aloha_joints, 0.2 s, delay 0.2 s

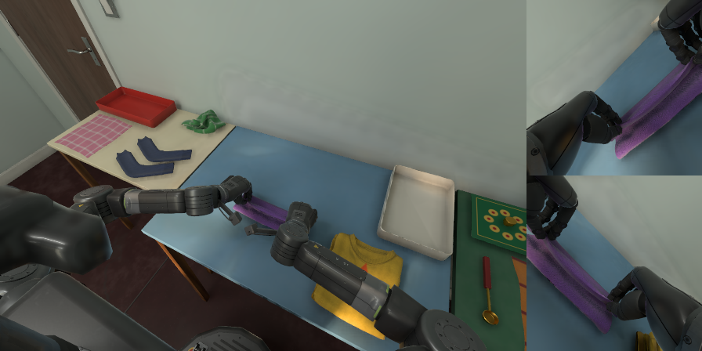R joints 73 38 -86 119 18 -76 76, 509 -83 51, 28 -1 -96, 94 18 28, 0, tips 14 38 125, 19 53 126, 5 53 127, -13 47 122, -28 49 109. L joints 59 39 -69 118 17 -75 61, 519 104 52, 28 0 -96, -94 20 -27, 0, tips 15 -39 125, 21 -54 127, 4 -53 126, -13 -47 122, -28 -49 109. Torso joints 243. Base. Camera 117 -206 725, 58 34 -74, 45 -89 -5
[1.032, 0.687, -1.198, 2.055, 0.304, -1.307, 1.060, 0.00, 0.015, -0.039, 0.125, 0.021, -0.054, 0.127, 0.004, -0.053, 0.126, -0.013, -0.047, 0.122, -0.028, -0.049, 0.109, 1.272, 0.667, -1.504, 2.073, 0.317, -1.326, 1.323, 0.00, 0.014, 0.038, 0.125, 0.019, 0.053, 0.126, 0.005, 0.053, 0.127, -0.013, 0.047, 0.122, -0.028, 0.049, 0.109, 0.243, 0.000, 0.000, 0.000]

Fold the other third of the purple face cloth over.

[0.947, 0.717, -1.227, 2.130, 0.150, -1.301, 1.124, 0.00, 0.018, -0.065, 0.115, 0.019, -0.039, 0.121, 0.004, -0.044, 0.123, -0.013, -0.047, 0.122, -0.028, -0.049, 0.109, 1.211, 0.680, -1.552, 2.141, 0.160, -1.362, 1.394, 0.00, 0.018, 0.064, 0.114, 0.019, 0.037, 0.120, 0.005, 0.045, 0.122, -0.013, 0.048, 0.122, -0.028, 0.049, 0.109, 0.243, 0.000, 0.000, 0.000]
